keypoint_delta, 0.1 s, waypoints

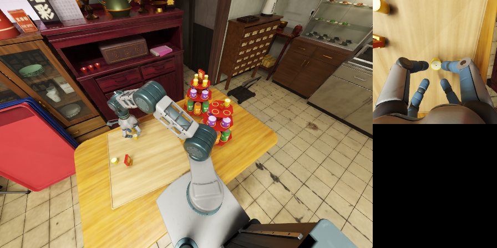R -358 708 500, 1 100 0, 37 0 93, 47, tips 0 -33 157, 33 0 157, 0 33 158, -33 0 158. Base. Camera 1545, 0 78 63, 100 0 0

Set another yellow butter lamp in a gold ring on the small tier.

R494516500496500496499500504t500500500i501500500m500500500r500500500 B500500500
